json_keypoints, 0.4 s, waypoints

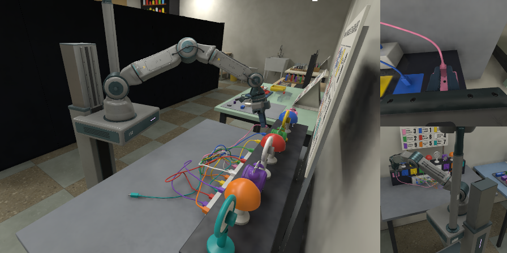R 759 221 142, 36 -9 -93, 21 98 -1, 12. Camera 729 -751 526, -32 85 -42, 93 37 4
{"arm": {"points": [715.5, 231.4, 253.0, 755.9, 205.0, 141.9, 762.7, 236.3, 141.6]}}

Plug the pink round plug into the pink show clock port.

{"arm": {"points": [720.9, 229.1, 249.8, 763.1, 208.8, 138.9, 767.3, 228.3, 138.7]}}
